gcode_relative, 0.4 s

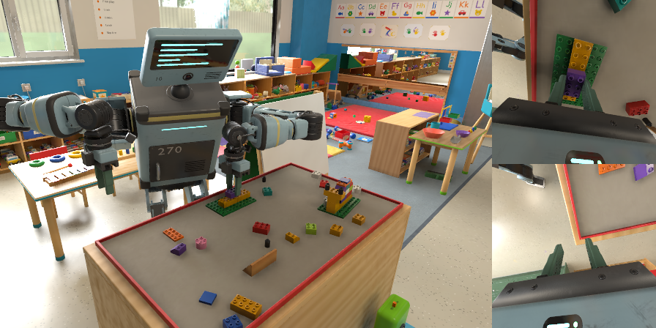R 449 -289 168, 1 0 -100, 92 39 0, 42. L 387 119 58, 0 -1 -100, 92 39 -1, 30. Base. Camera 1383 -243 598, -85 35 -38, 37 93 2

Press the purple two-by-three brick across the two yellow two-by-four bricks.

T2 G91 G1 X0.1 Y0.2 Z-11.7 A0.0 B0.1 C-0.5 S0.2
